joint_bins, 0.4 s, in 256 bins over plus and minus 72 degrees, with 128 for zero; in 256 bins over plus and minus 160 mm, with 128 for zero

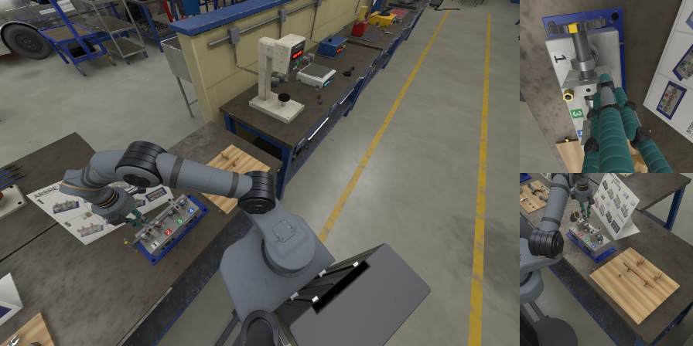R joints -3 -54 57 63 -19 71 -108, 473 414 146, 0 0 -100, 56 83 0, 19. Torso joints 835. Base. Camera 2 131 849, 49 -30 -81, -52 -85 0

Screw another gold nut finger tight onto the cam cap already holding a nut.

127 129 127 131 129 125 79 18 128 128 128 128
